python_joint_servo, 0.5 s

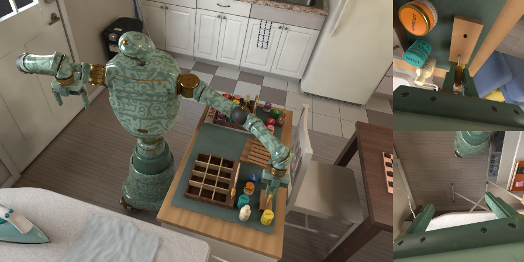R joints 135 56 -89 118 -107 139 -165, 331 -245 337, 0 0 -100, 0 100 0, 110. L joints 77 66 -56 39 114 -89 -12, 524 673 102, 40 -5 -91, 13 99 0, 17. Torso joints 361. Base. Camera 1227 354 1149, -71 -3 -70, -11 99 6
right.servo_j([2.354, 0.983, -1.546, 2.063, -1.860, 2.422, -2.877])
right.gripper.move(0.110)
left.servo_j([1.341, 1.153, -0.983, 0.687, 1.985, -1.560, -0.212])
left.gripper.move(0.017)
torso.move(0.361)
base.move(0.000, 0.000, 0.000)

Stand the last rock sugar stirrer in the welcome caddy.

right.servo_j([2.355, 0.984, -1.545, 2.064, -1.860, 2.422, -2.876])
left.servo_j([1.333, 1.389, -0.969, 1.120, 2.081, -1.680, 0.075])
left.gripper.move(0.013)
